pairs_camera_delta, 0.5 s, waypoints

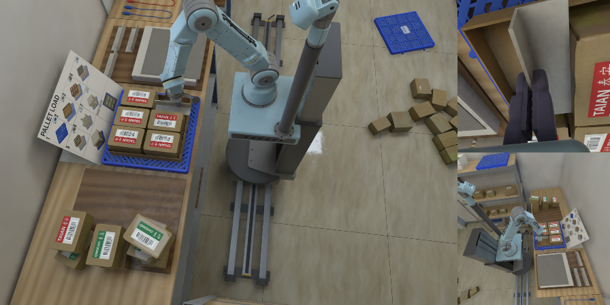R -227 -220 1464, -3 35 94, -12 93 -35, 2. Base. Camera 1391, 0 -39 -92

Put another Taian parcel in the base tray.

position x=+0 y=-7 z=-13 rotation rx=-0.1 ry=+0.0 rz=-0.1 grip=-2 | base forward=+0 left=+0 turn_left=+0.0
